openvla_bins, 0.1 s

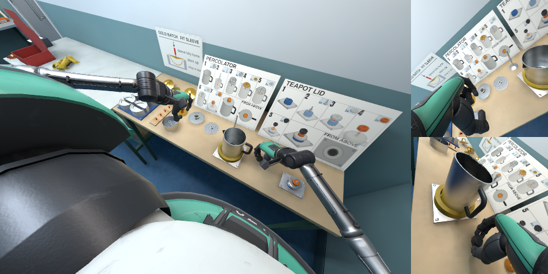R 259 101 649, 1 57 82, -24 -80 55, 24, tips 15 27 124, 24 67 125, 6 66 125, -10 42 56, -22 42 51. L -90 -94 580, 1 56 83, -52 71 -47, 20, tips 16 -22 107, 17 -71 107, 6 -44 74, -10 -40 66, -22 -39 60. Base. Head 31 54. Camera 1433, -1 -57 -82

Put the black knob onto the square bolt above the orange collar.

133 129 121 128 120 116 23 129 129 128 128 128 128 128 127 128 128 128 128 128 128 128 128 128 128 128 128 128 55 128 128 128 128 128 128 128 128 128 128 128 128 128 128 128 128 128 128 128 128
